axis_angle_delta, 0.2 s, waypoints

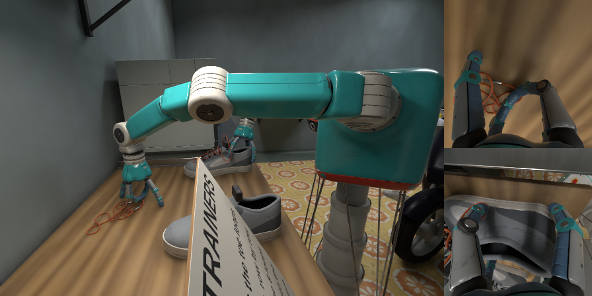R 421 37 57, 10 39 -92, -98 19 -2, 121, tips 0 -67 123, 68 0 123, 0 67 123, -67 0 123. L 602 404 12, 0 1 -100, 10 -100 -1, 0, tips 0 4 113, 76 0 122, 0 -5 113, -76 0 122. Base. Camera 100 817 364, 43 -85 -30, -89 -45 -3

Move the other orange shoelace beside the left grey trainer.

right position: 0.0 0.0 0.1; rotation: -0.76 -0.65 -0.03 0.1; gripper: 12.1; thumb: 0.0 -0.1 0.0; index: -0.1 0.0 0.0; middle: 0.0 0.0 0.0; ring: 0.0 0.0 0.0
left position: 0.0 0.0 0.0; rotation: 0.23 -0.21 0.95 0.1; gripper: 0.0; thumb: 0.0 -2.0 -2.1; index: 0.0 0.0 0.0; middle: 0.0 2.7 -3.0; ring: 0.0 0.0 0.0
base: 0.0 0.0 0.0
